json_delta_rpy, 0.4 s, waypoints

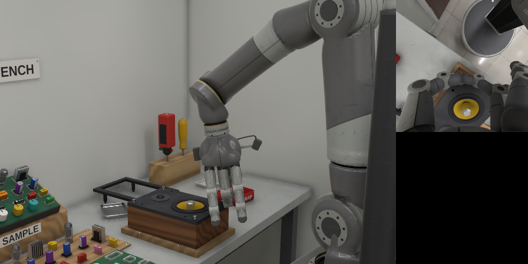R 405 -59 884, -15 -8 -98, -64 77 3, 0, tips 0 -12 157, 30 110 168, 0 7 159, -30 110 168. Base. Camera -342 869 1341, 66 -72 -23, -74 -68 1

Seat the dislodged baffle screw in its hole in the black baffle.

{"arm": {"position": {"x": 3.2, "y": 0.1, "z": -1.2}, "rotation": {"roll": 0.0, "pitch": 0.1, "yaw": 0.0}, "thumb": {"thumb_x": 0.0, "thumb_y": 7.5, "thumb_z": -3.7}, "index": {"index_x": 0.0, "index_y": -4.0, "index_z": 2.5}, "middle": {"middle_x": 0.0, "middle_y": -11.7, "middle_z": -7.1}, "ring": {"ring_x": 0.0, "ring_y": -4.5, "ring_z": 2.5}}}
